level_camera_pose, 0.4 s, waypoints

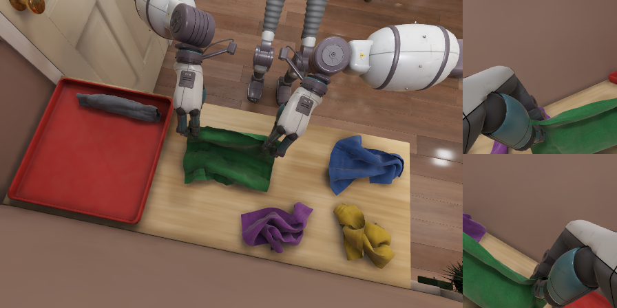R -82 643 262, -4 91 -42, -16 -42 -89, 0, tips 20 50 153, 30 62 155, 5 59 153. L 122 642 220, -35 88 -33, 22 42 88, 0, tips 18 -52 153, 30 -63 155, 6 -63 154. Base. Camera 765, 3 96 29, 100 -3 0
R479661316496591458484458411000t500500500i500500500m500500500 L530660305465588467522542588000t500500500i500500500m500500500 B500500500

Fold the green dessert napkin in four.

R481668324495587451485451414000t506534484i499476488m501491495 L532667313463584460521549584000t508465483i499524488m501511494
